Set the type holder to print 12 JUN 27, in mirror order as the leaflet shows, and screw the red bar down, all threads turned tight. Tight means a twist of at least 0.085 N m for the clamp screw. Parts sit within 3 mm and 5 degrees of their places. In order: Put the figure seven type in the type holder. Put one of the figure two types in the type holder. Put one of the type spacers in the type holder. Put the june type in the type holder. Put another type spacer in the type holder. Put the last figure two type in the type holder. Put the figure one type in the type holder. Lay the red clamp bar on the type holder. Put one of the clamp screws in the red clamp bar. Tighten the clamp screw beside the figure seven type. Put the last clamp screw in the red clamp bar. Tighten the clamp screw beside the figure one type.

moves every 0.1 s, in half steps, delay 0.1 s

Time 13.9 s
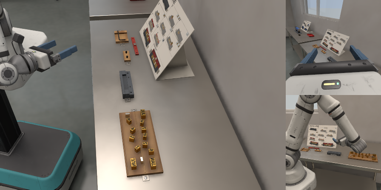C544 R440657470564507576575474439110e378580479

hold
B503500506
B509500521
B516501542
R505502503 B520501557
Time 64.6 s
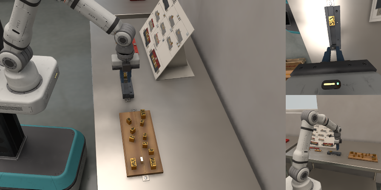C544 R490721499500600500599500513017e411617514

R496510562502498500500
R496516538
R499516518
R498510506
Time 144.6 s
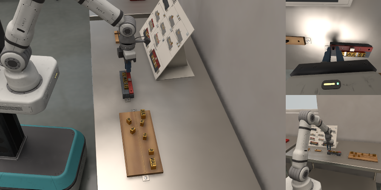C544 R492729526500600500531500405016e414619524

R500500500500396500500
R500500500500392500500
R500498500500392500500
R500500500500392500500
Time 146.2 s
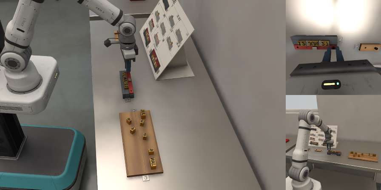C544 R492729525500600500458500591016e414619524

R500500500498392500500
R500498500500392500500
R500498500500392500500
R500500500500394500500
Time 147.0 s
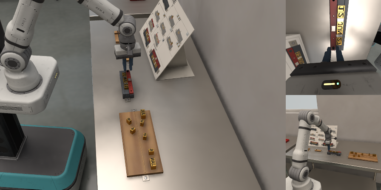C544 R492729526500600500405500468016e414619524

R498516500
hold
R500500500
R500500500500500500484
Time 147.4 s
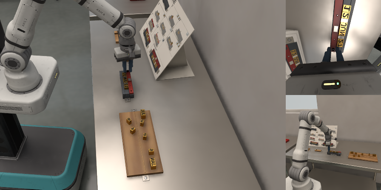C544 R492732526500600500406500467016e415619524

hold
hold
hold
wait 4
R500500500500544500500
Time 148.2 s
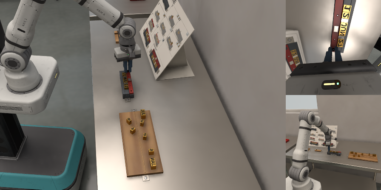C544 R492732526500600500406500467009e415619524

R500500500500588500500
R500500500500606500500
R500500500500608500500
R500500500500608500500
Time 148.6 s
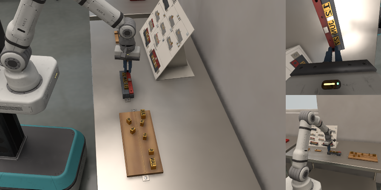C544 R492732526500600500404500527009e415619524

R500500500500608500500
R500500500500608500500
R500500500500608500500
R500500500500608500500
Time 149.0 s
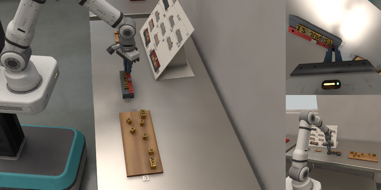C544 R492732526500600500444500583009e415619524

R500500500500608500500
R500500500500608500500
R500500500500608500500
R500500500500608500500
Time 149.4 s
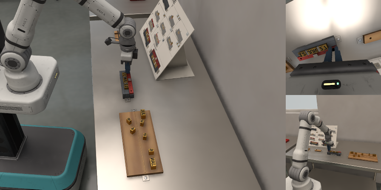C544 R492732526500600500530500596009e416619524

R500500500500608500500
R500500500500608500500
R500500500500608500500
R500500500500608500500
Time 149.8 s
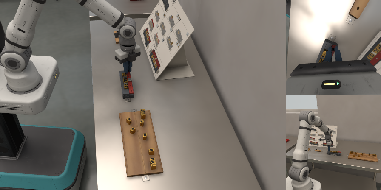C544 R492732526500600500584500554009e416619524

R500500500500608498500
R500500500500608498500
R500500500500606500500
R500500500500608500500
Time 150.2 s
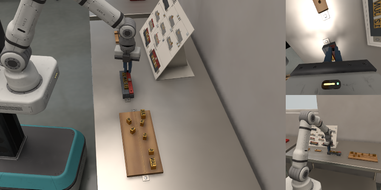C544 R492732526500600500595500468009e416619524

R500500500500608500500
R500500500500608500500
R500498500500600500510
R500498500500564500507
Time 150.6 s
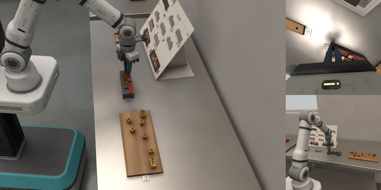C544 R492732526500600500544500410009e416619524

hold
hold
R500500500
hold
hold
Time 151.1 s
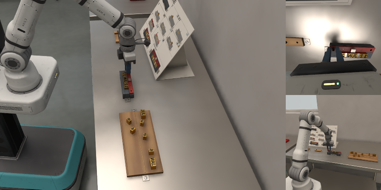C544 R492732526500600500526500403016e416619524

R500488500
R498478500500494500500
R498482500500456500500
R500492500500416500500
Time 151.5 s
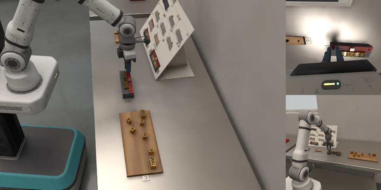C544 R492729526500600500531500405016e414619524

R502500500500396500500
R500500500500392500500
R500500500500392500500
R500498500500392500500
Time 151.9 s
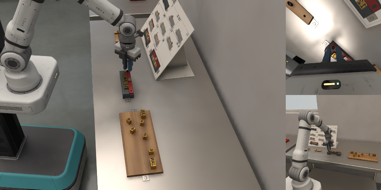C544 R492729526500600500588500453016e414619524

R500500500500392500500
R500500500500392500500
R500500500500392500500
R500498500500392500500
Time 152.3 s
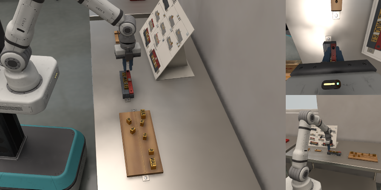C544 R492729526500600500595500530016e414619524

R498498500500392500500
R498500500500392500500
R500500498500394500500
R500500498500394500500
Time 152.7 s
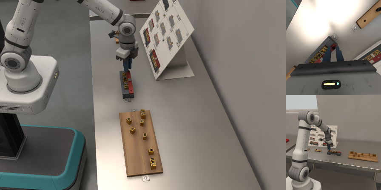C544 R492729526500600500545500589016e414618524

R500500500500392500500
R500500502500392500500
R500500500500392500500
R500500500498392500500
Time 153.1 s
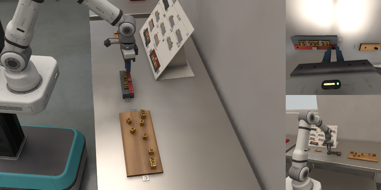C544 R492729525500600500458500591016e414618524

R500500500498392500500
R500500500500392500500
R500500500500392500500
R498498500500392500500
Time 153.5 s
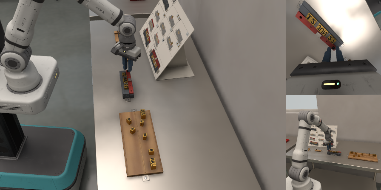C544 R492729525500600500410500543016e414619524

R498498500500392500500
R500502500500400500500
R500512500500436500500
R500520500
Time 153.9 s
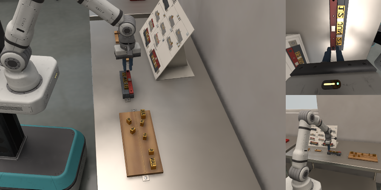C544 R492730526500600500405500468016e414619524

R500516500
hold
R500500500500500500500
R500498500500500500484
hold
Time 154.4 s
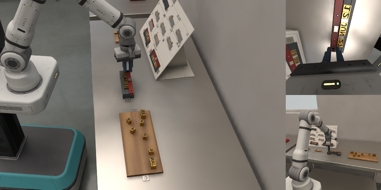C544 R492732525500600500406500466016e415619524

R500500500
hold
hold
hold
R500500500500544500500
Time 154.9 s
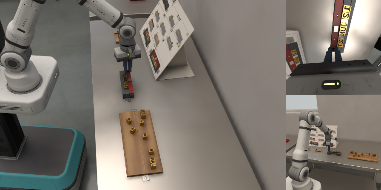C544 R492732525500600500406500467009e415619524

R500500500500588500500
R500500500500606500500
R500500500500608500500
R500500500500608500500
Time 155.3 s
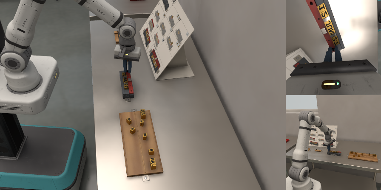C544 R492732525500600500404500527009e415619524

R500500500500608500500
R500500500500608500500
R500500500500608500500
R500500500500608500500
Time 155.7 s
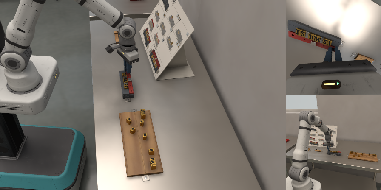C544 R492732526500600500452500588009e415619524

R500500500500608500500
R500500500500608500500
R500500500500608500500
R500500500500608500500
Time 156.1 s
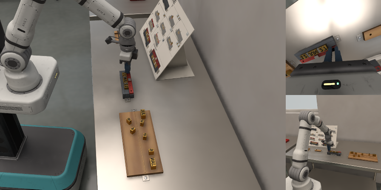C544 R492732526500600500539500592009e415619524

R500500498500608500500
R500500498500608500500
R500500498500608500500
R500500498500608500500
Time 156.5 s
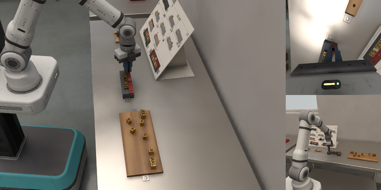C544 R492732526500600500593500536009e416619524

R500500498500608500500
R500500498498608500500
R500500498498606500500
R500500498500606500500
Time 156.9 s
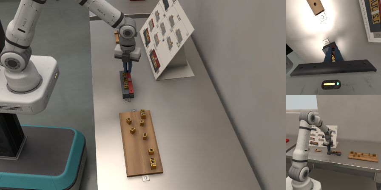C544 R492732526499600500591500459009e416619524

R500500500500608500500
R500500500498608500500
R500500500498600500510
R500500500500564498507
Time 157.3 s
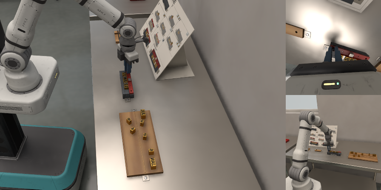C544 R492732526499600500544500410009e416620524

R500500500500524498500
R498500500500504500500
hold
hold
R500486500
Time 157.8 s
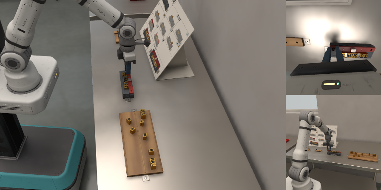C544 R492732526500600500526500403016e416619524

R500476500500492500500
R500482500500454500500
R500494500500412500500
R500498500500392500500
